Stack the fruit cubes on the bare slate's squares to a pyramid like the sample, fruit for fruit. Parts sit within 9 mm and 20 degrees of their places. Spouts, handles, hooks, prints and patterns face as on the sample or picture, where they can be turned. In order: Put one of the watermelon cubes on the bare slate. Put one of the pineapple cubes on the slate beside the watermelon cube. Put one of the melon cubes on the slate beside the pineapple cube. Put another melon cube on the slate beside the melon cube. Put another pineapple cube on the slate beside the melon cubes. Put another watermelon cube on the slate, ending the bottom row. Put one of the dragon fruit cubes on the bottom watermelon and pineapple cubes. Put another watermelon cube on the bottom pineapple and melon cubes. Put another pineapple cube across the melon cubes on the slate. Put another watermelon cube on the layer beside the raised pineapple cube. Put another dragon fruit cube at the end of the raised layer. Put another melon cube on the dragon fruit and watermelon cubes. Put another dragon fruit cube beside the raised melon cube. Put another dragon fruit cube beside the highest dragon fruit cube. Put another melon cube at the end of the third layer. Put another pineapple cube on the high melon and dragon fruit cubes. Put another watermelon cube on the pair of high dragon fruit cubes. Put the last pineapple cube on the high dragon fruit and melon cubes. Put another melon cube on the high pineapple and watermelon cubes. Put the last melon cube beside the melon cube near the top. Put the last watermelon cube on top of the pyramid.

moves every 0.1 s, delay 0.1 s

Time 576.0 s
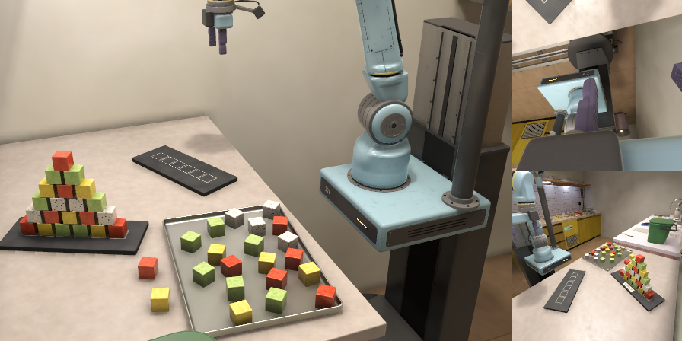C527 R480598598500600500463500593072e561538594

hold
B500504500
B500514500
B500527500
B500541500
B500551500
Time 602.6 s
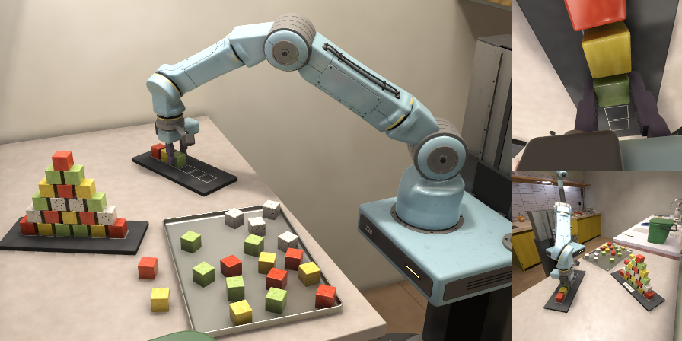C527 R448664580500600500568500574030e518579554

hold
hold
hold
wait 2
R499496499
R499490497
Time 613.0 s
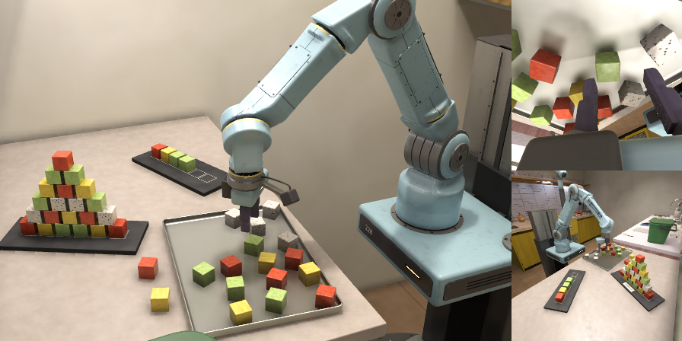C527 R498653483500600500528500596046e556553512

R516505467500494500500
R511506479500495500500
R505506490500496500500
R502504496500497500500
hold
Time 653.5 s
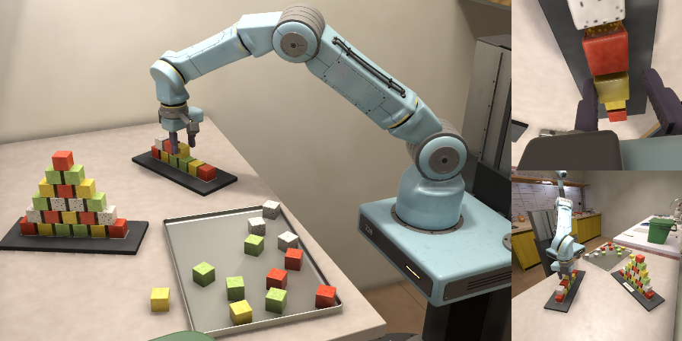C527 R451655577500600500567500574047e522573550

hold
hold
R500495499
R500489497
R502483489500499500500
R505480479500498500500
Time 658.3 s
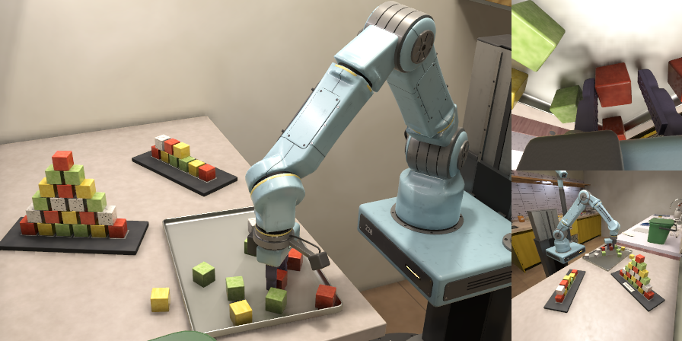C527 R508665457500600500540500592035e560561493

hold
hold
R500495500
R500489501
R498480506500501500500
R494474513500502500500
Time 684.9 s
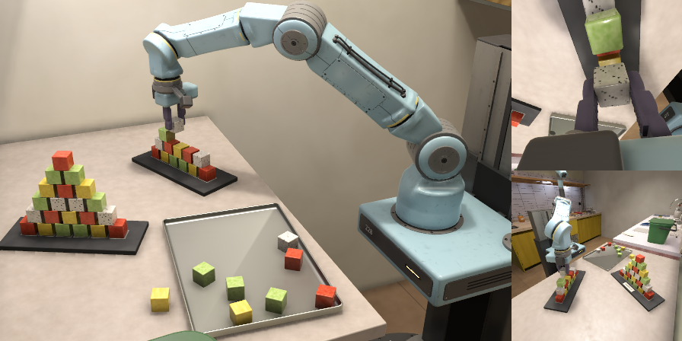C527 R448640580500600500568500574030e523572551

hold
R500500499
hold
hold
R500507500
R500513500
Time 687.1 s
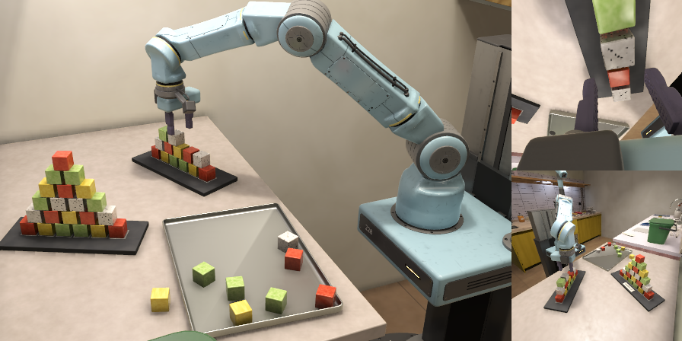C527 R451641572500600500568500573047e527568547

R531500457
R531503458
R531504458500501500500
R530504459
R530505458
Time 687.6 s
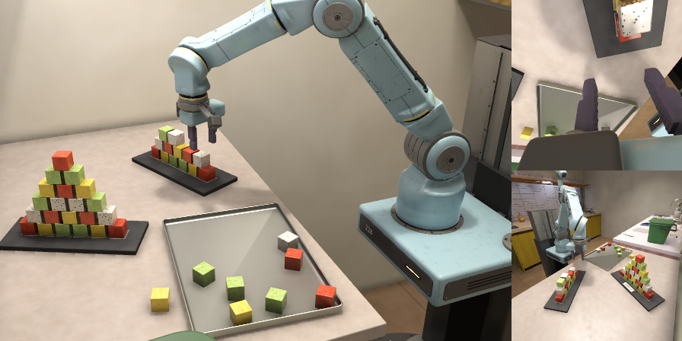C527 R468641549499600500569500573047e541556534

R531506458e523489480
R531506458500501499500
R531506458
R530506459
R531507458
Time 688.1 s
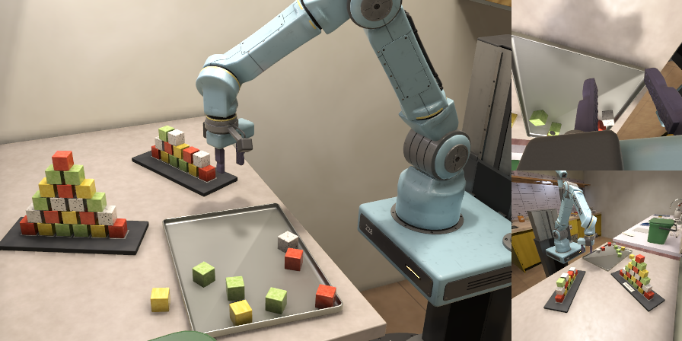C527 R484644526500600501569500572047e554550525

R531507458
R531508458499501500500
R531509458
R531510459
R529511461
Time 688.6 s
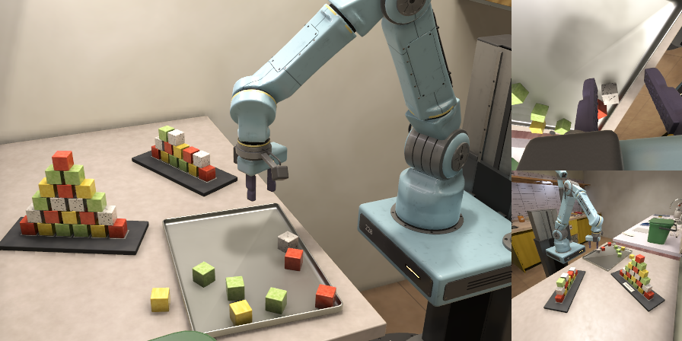C527 R501648503499600500570501571047e565547518

R525513466
R519515474500501499500
R511514485
R504512494500500500500
hold
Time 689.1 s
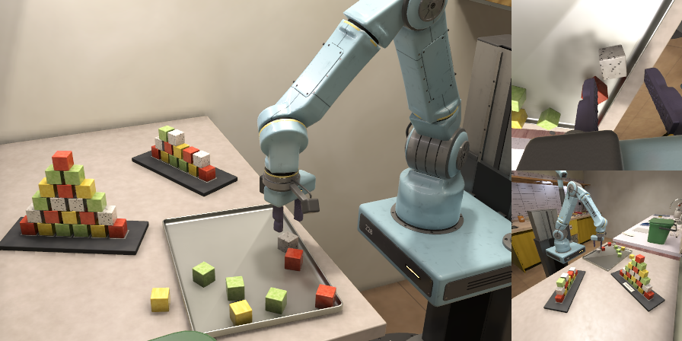C527 R513655487500600500571500571047e568548510

R500502501
hold
R500500500
hold
hold
R499506500
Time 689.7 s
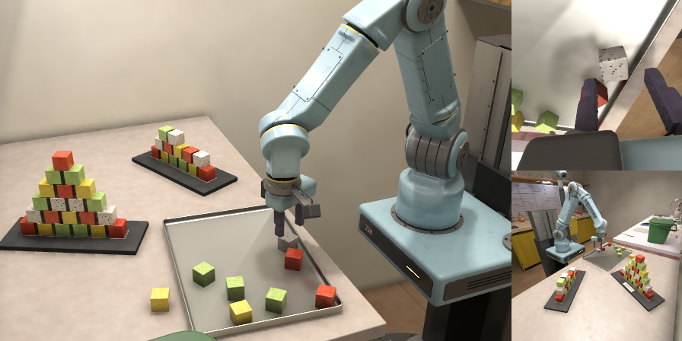C527 R513657487500600500571500571047e568548509

R499512501500501500500
R500515501
R502514501
R502511502
R502507502
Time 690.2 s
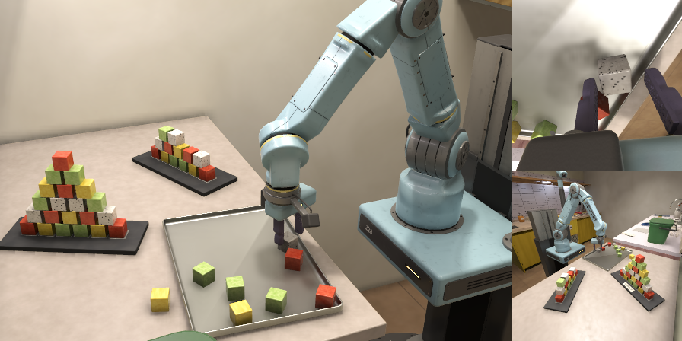C527 R513662488500600500571500570047e565551507

hold
hold
R500500500500500500483
hold
hold
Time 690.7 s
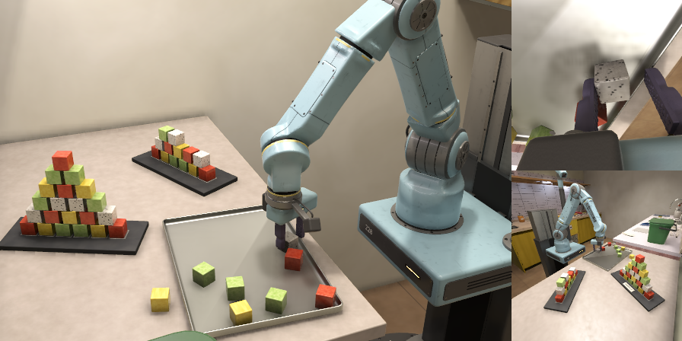C527 R514664488500600500571500570046e564551507

hold
hold
hold
R499495500
R499489502
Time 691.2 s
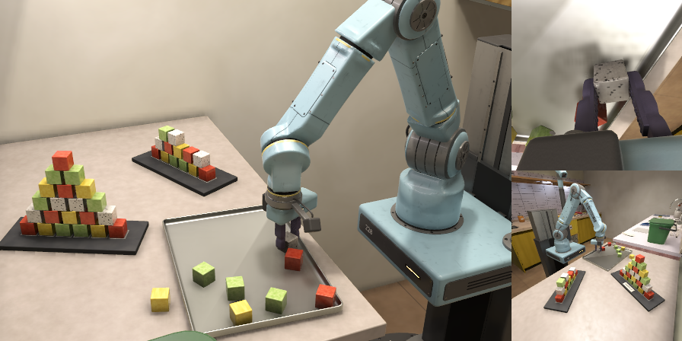C527 R514664488500600500571500570030e564551507

R495481507
R490476515
R482477526
R475480536500499500500
R471485541
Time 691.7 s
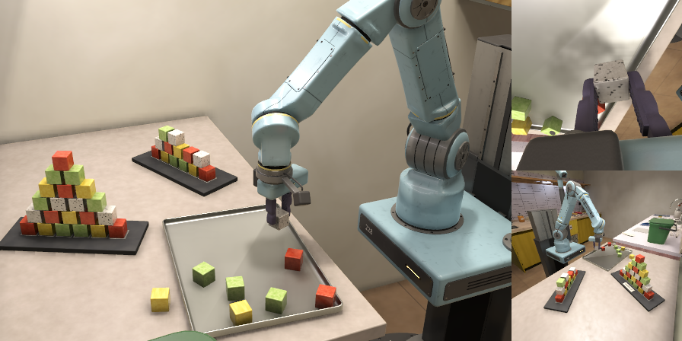C527 R508653497500600500571500570030e567547513

R471488542
R471489542
R471490542500499500500
R470490543
R470490543
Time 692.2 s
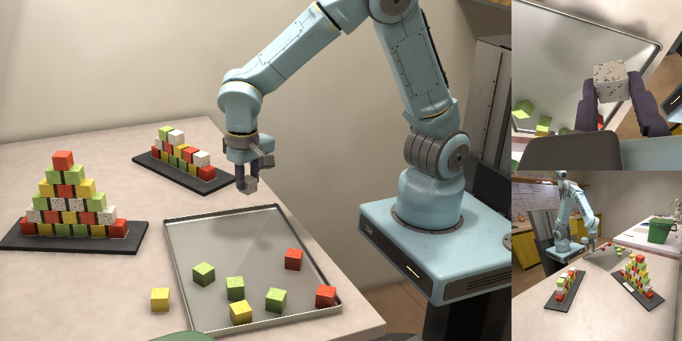C527 R492647520500600500570500572030e559548522

R471491543
R471492542501499500500
R470492542
R470492542
R470492543
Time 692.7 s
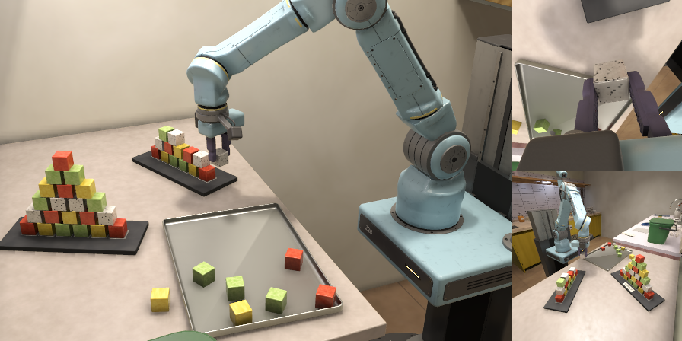C527 R476642543500600500569500572030e548552531

R470493543500499501500
R471494543
R471494542500499500500
R474495536
R479498529
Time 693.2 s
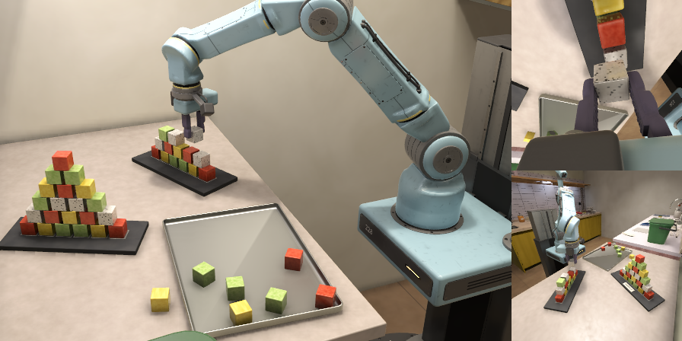C527 R460638566500600500568500573030e535560541

R487501520
R493504511
R497503503
hold
hold
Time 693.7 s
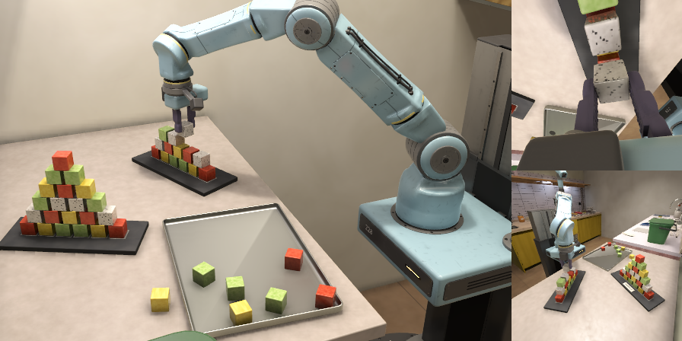C527 R455639573500600500568500573030e529566547

R501500500500499500500
hold
hold
R499506500
R499513500
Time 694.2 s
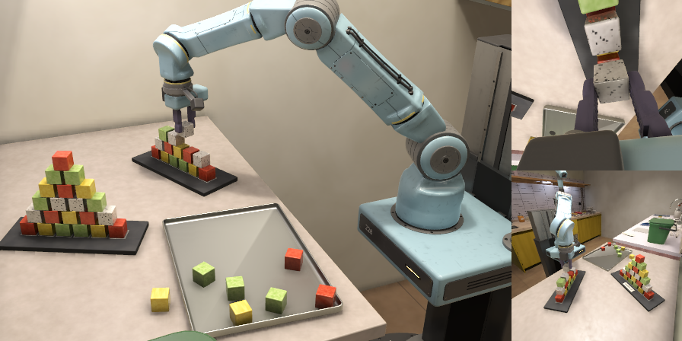C527 R455639573500600500567500574030e529566547

R499517500
R500516500
R500512500
R500507500500500500516
R500503500
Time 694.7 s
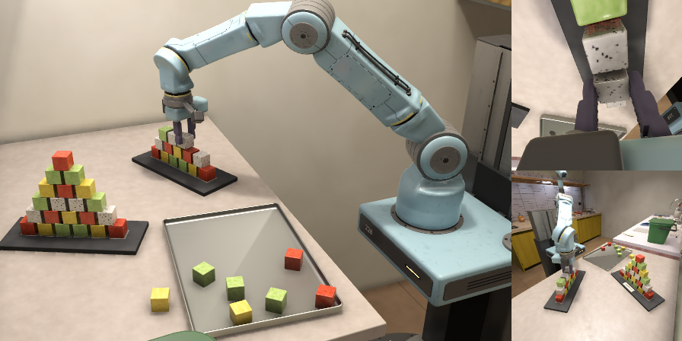C527 R454647573500600500567500574030e527568547

hold
hold
hold
hold
R499495499
R499490497
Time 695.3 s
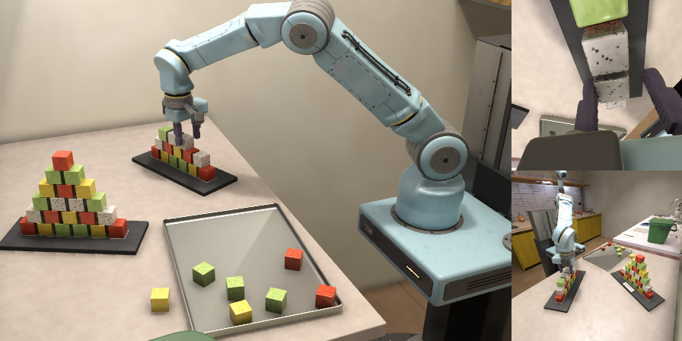C527 R455647573500600500567500574046e527568547

R499483490
R500480480
R503485465
R506493455
R508500450
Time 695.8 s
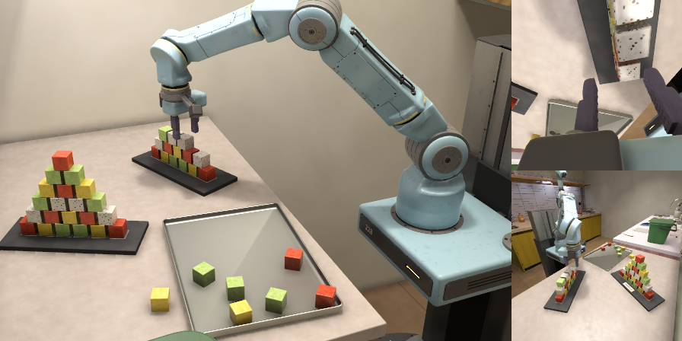C527 R455640562500600500567500574046e530565542

R509503449
R509505449
R509506449
R509507450
R509507450
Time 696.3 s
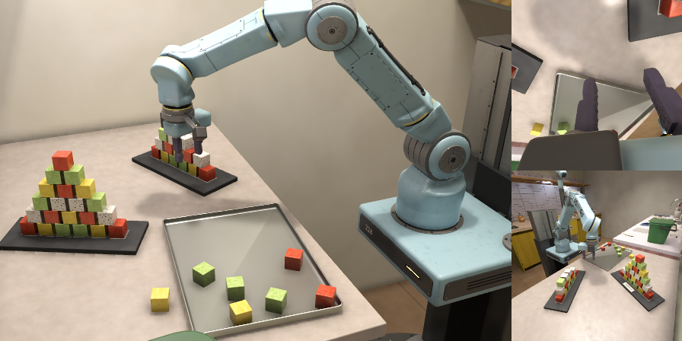C527 R460642534500600500567500574046e536561529

R509508450e508502473
R510508450
R509509450
R509508450
R509509450
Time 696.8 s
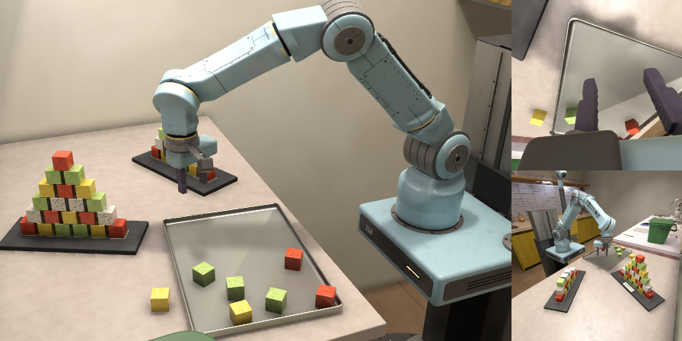C527 R465646507500600500567500574046e540563515

R510509450
R510509450
R510509451
R509510450
R509511451
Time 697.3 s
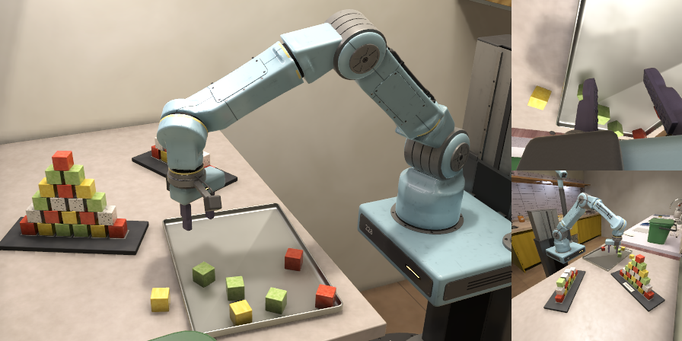C527 R470651480500600500567500574046e542567502

R508510458
R507509466
R504509478
R502508489
R501504496
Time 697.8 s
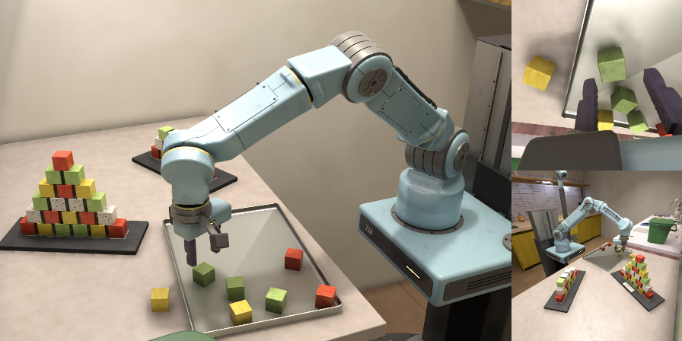C527 R473656462500600501568500574046e543574492

hold
hold
hold
R499506501500501500500
R499511501
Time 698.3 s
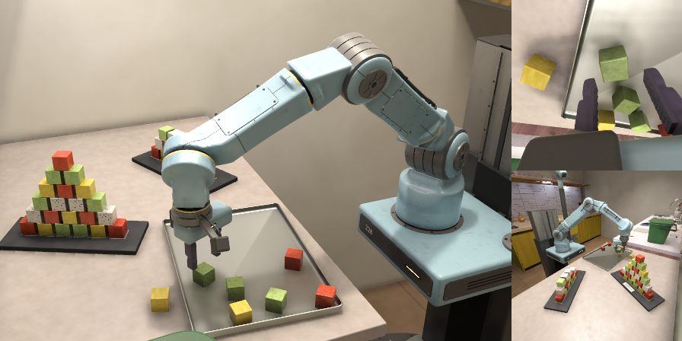C527 R474657461500600500568500574046e543575491

R500515501500501500500
R501514502
R501511502
R501507502
hold
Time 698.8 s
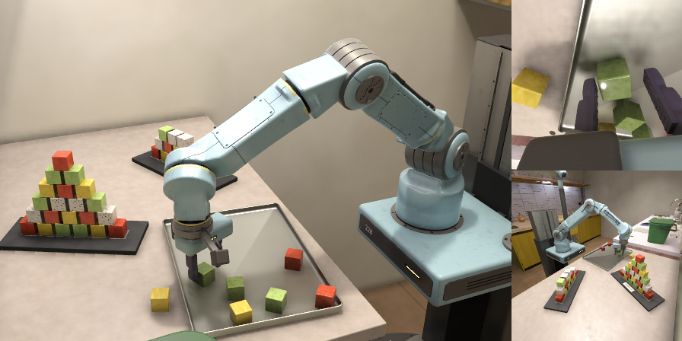C527 R474664462500600500569500573046e542577490

hold
R501500500500500500483
hold
R500500500
hold
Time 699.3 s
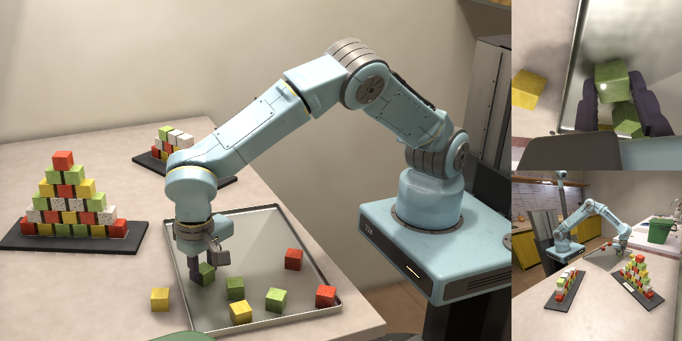C527 R474664462500600500569500573030e542577490

hold
hold
R500495500
R500489502
R499480509
R498476519
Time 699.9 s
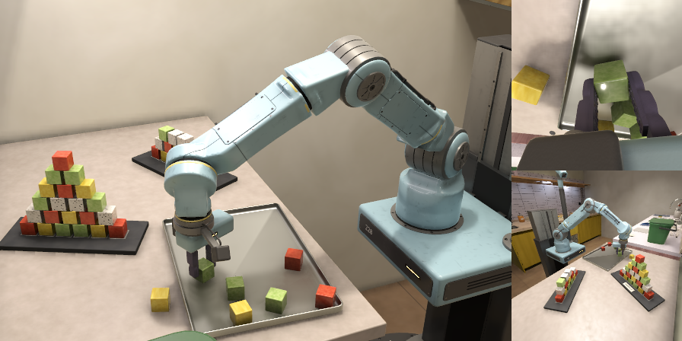C527 R474661463500600500569500573030e542576491

R496477533
R494480545
R493484551
R494487552
R494489552
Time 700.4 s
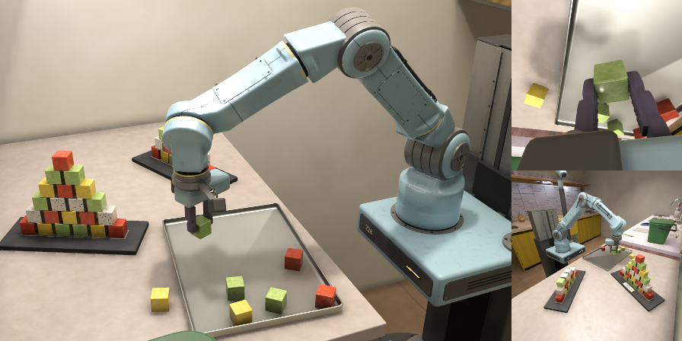C527 R471650484500600500568500573030e544566502

R493489552
R493490553
R494491552
R494491552
R493491552
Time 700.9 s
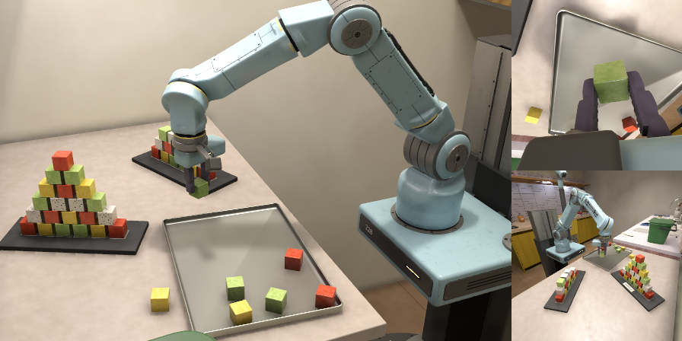C527 R468645512500600500568500573030e543560516

R493492553
R494492553
R494491553500499500500
R493492553
R493493553
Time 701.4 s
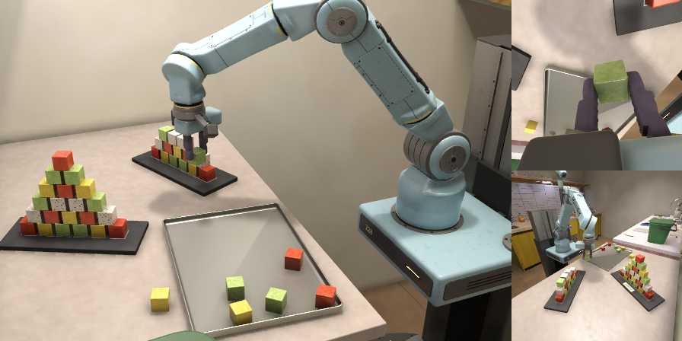C527 R465640541500600500568500573030e540558529

R494494552
R495495545
R495498536
R497501524
R498504513
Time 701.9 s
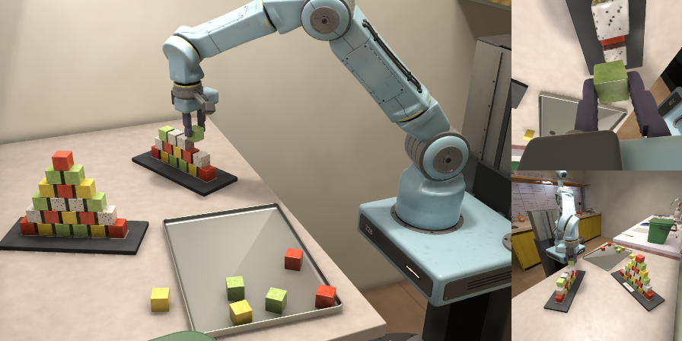C527 R462638565500600500568500574030e536560541

R499503505
hold
hold
hold
R500506500
R500513500
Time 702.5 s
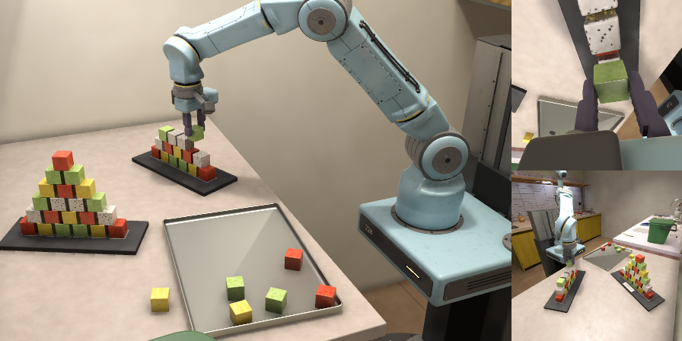C527 R461639567500600500568500574030e535560543

R499517500
R500517501
R500513501
R500508500500500500517
hold
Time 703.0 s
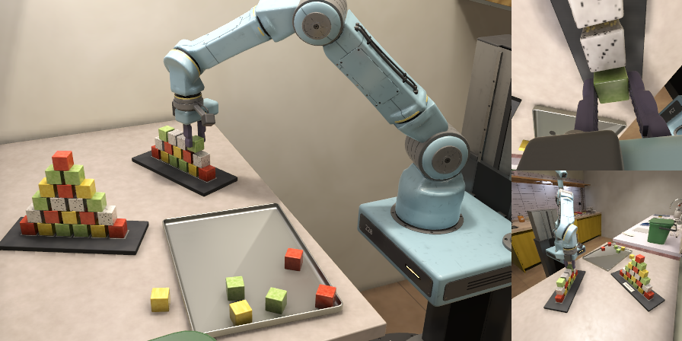C527 R461647567500600500568500573030e532563543

hold
hold
hold
hold
R499495499
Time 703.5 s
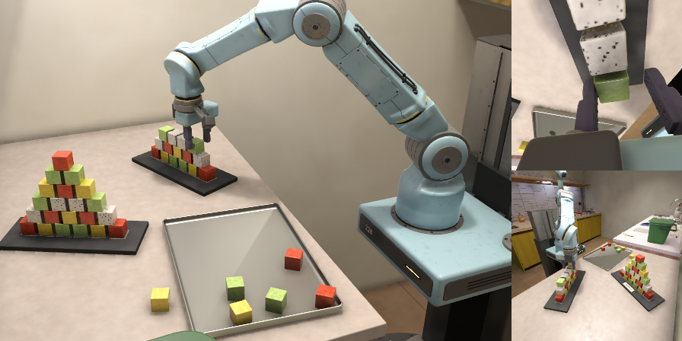C527 R461647567500600500568500574047e532563543

R499489497
R500483488500501500500
R501481476500502500500
R505485461500503500500
R509493452500504500500
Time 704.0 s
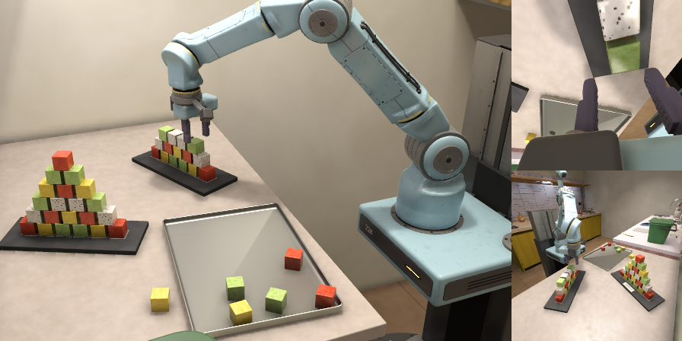C527 R461640560500600500569500572047e535561540

R511499447500505500500
R512503446500505500500e513495470
R512504447500505500500
R512505447500504500500
R512506447500504500500
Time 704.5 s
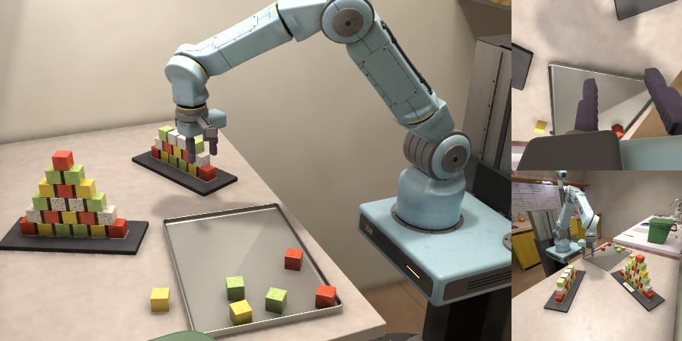C527 R468640531500600500576500565047e542557526

R512507447500505500500
R512507447500505500500
R512507447500504500500
R513507446499504500500
R513507447499505500500
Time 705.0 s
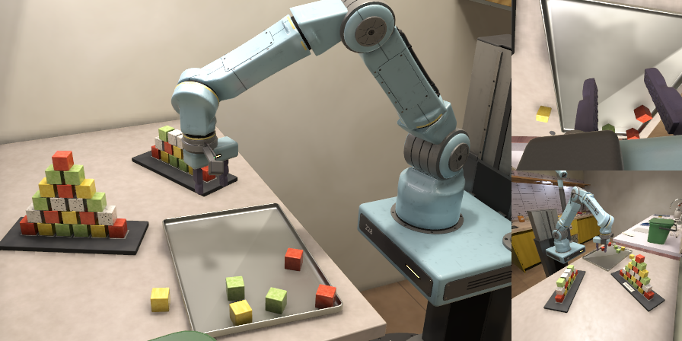C527 R474644502500600501581500559047e548558512

R512508448500505500500
R512508447500504500500
R513508447500504500500
R513508447500504500500
R512509447499504500500
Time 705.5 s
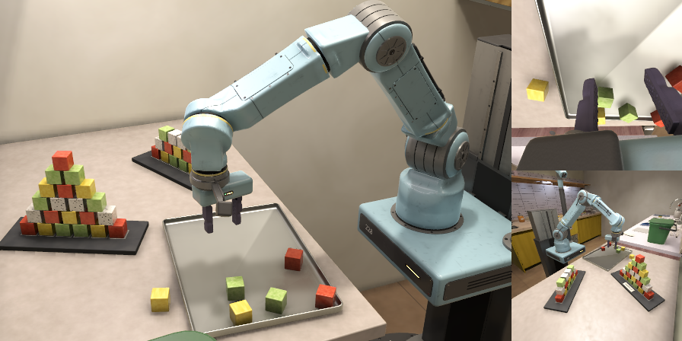C527 R481648473500600501586500551047e552562498

R512509448499505500500
R513509448500505500500
R513509449500504500500
R511509455500504500500
R508509465499504500500
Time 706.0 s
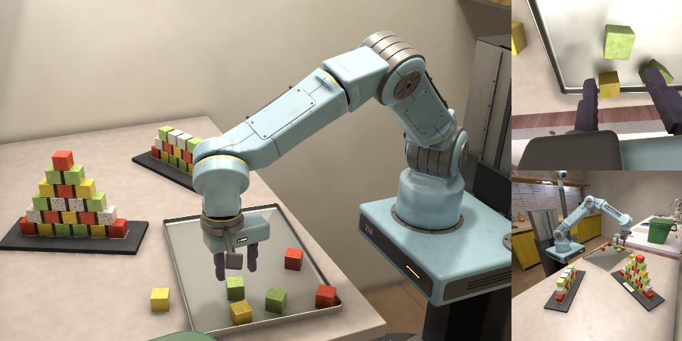C527 R488653445500600501590500544047e555572483

R505509476499504500500
R503507487500503500500
R501504495
hold
hold
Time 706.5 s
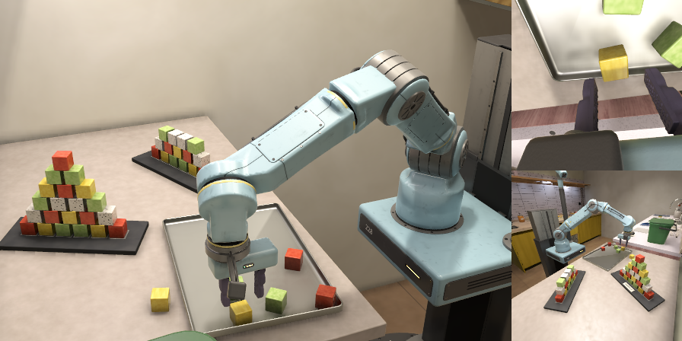C527 R490657436500600501592500539047e555578477

hold
R500506501
R500513502
R501517501
R502517501
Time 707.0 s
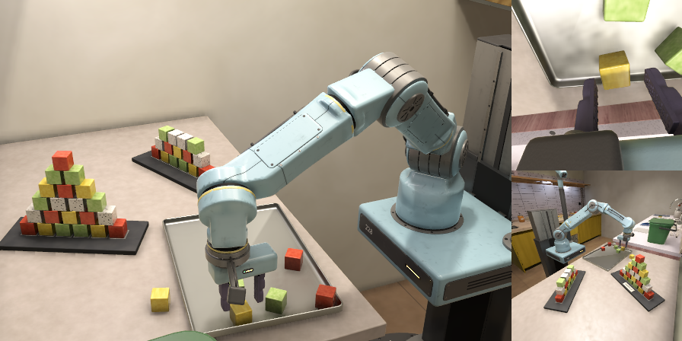C527 R490660437500600500592500539047e555579477

R503513501500501500500
R502508501
R502503500
hold
R500500500
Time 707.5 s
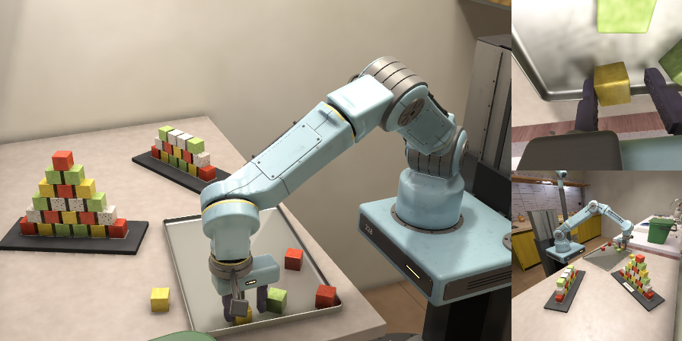C527 R491665437500600500592500538047e555581476

R500500500500500500483
hold
hold
hold
hold
hold
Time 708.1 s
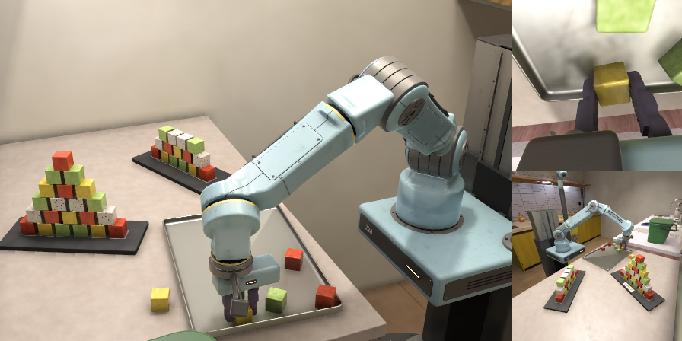C527 R491665437500600500592500538030e555581476

R500495501
R499488501
R498478505500499500500
R496471512500497500500
R492468526500497500500
R488472539500496500500
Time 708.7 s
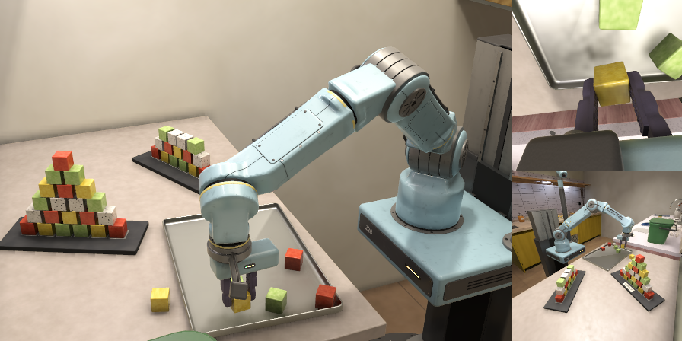C527 R490657439500600500592500540030e556576479

R485479547500496500500
R484484550500496500500
R483487551500496500500
R483489551500496500500
R483490552500496500500
